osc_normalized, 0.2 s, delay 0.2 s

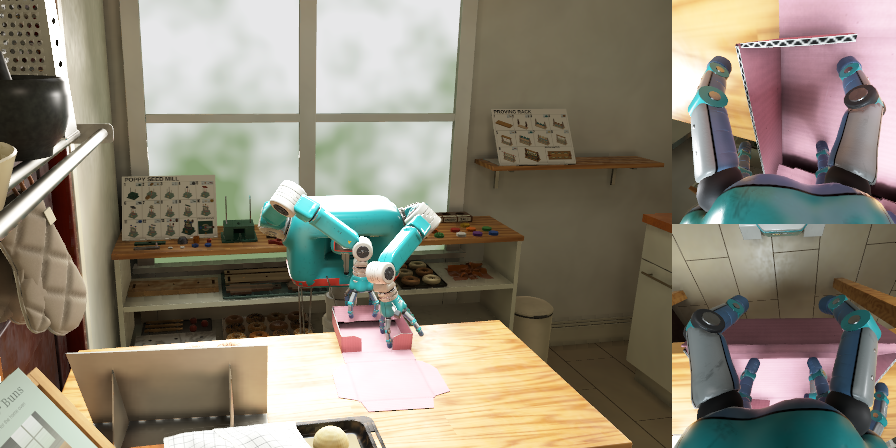R 400 -6 47, 1 1 -100, 73 68 1, 94, tips 0 -55 123, 54 0 123, 0 52 123, -54 0 123. L 550 92 31, 0 35 -94, 69 -68 -25, 126, tips 0 73 122, 72 0 123, 0 -74 122, -73 0 123. Base. Camera 2333 -435 891, -95 17 -27, 17 99 2

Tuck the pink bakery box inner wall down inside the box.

[-0.054, 0.123, -0.032, 0.008, 0.044, -0.010, -0.50, 0.000, 0.000, 0.000, 0.000, 0.000, 0.000, 0.000, 0.000, 0.000, 0.000, 0.000, 0.000, 0.000, 0.000, 0.000, 0.000, 0.000, 0.000, -1.00, 0.000, 0.006, 0.002, 0.000, 0.000, 0.000, 0.000, 0.000, 0.000, 0.000, 0.000, 0.000, 0.000, 0.000, 0.000]
